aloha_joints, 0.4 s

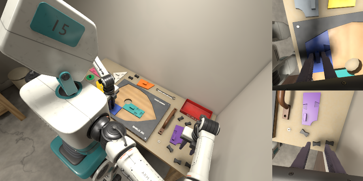R joints 75 107 -71 114 -84 93 4, 280 -519 136, 0 0 -100, 8 -100 0, 44. L joints 101 12 -110 121 90 -70 17, 288 15 41, 0 0 -100, 100 0 0, 24. Torso joints 391. Base. Camera -87 -414 882, 55 34 -76, 58 -81 5
[1.756, 0.214, -1.923, 2.115, 1.572, -1.214, 0.298, 0.19, 1.310, 1.865, -1.239, 1.998, -1.469, 1.619, 0.064, 0.34, 0.391, 0.000, 0.000, 0.000]

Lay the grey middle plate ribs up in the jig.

[1.838, 0.381, -1.879, 2.225, 1.650, -1.260, 0.209, 0.19, 1.312, 1.865, -1.236, 1.999, -1.468, 1.623, 0.066, 0.34, 0.390, 0.000, 0.000, 0.000]
